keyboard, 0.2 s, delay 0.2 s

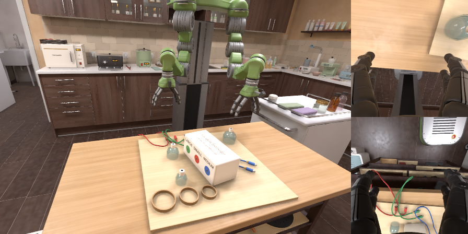R -36 351 976, 0 100 0, 93 0 38, 126, tips 18 -74 147, 18 74 147, -18 74 147, -18 -74 147. L 396 351 881, 0 100 0, -93 0 -38, 126, tips 18 74 147, 18 -74 147, -18 -74 147, -18 74 147. Base. Camera 479, 2 41 91, 100 -5 0

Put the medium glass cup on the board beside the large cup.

R> d1 s1 L> d1 f1 s1 B 19 -39 5.1
